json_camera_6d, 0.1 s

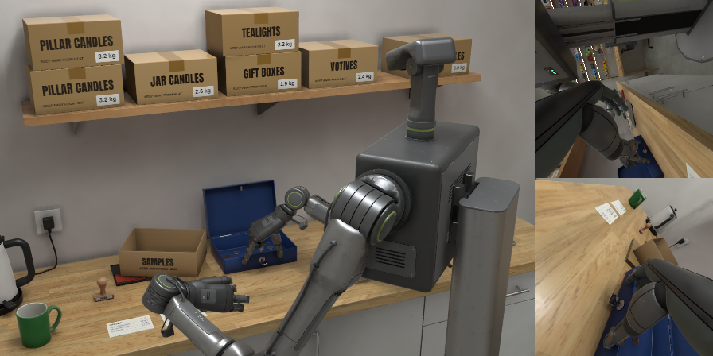R -17 270 2162, -7 83 55, -94 13 -31, 78, tips 17 -10 148, 18 121 149, 8 52 88, -12 48 78, -25 46 71. L -117 335 1724, 13 16 98, -99 -3 14, 61, tips 18 -16 148, 28 -95 149, 7 -96 149, -11 -48 78, -26 -46 71. Camera 1029, -1 -94 -34
{"right": {"position": [-0.017, 0.270, 2.162], "rotation": [0.330, 0.540, -0.774, -0.942, 0.127, -0.312], "gripper": 0.078, "thumb": [0.017, -0.010, 0.148], "index": [0.018, 0.121, 0.149], "middle": [0.008, 0.052, 0.088], "ring": [-0.012, 0.048, 0.078], "little": [-0.025, 0.046, 0.071]}, "left": {"position": [-0.117, 0.335, 1.724], "rotation": [-0.056, 0.986, -0.155, -0.990, -0.035, 0.136], "gripper": 0.061, "thumb": [0.018, -0.016, 0.148], "index": [0.028, -0.095, 0.149], "middle": [0.007, -0.096, 0.149], "ring": [-0.011, -0.048, 0.078], "little": [-0.026, -0.046, 0.071]}}

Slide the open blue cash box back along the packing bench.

{"right": {"position": [-0.025, 0.261, 2.188], "rotation": [0.341, 0.544, -0.767, -0.937, 0.134, -0.322], "gripper": 0.076, "thumb": [0.016, -0.008, 0.148], "index": [0.017, 0.119, 0.149], "middle": [0.008, 0.052, 0.088], "ring": [-0.012, 0.048, 0.078], "little": [-0.025, 0.046, 0.071]}, "left": {"position": [-0.117, 0.335, 1.724], "rotation": [-0.056, 0.986, -0.155, -0.990, -0.035, 0.136], "gripper": 0.062, "thumb": [0.018, -0.016, 0.148], "index": [0.028, -0.095, 0.149], "middle": [0.008, -0.095, 0.149], "ring": [-0.011, -0.048, 0.079], "little": [-0.025, -0.047, 0.071]}}
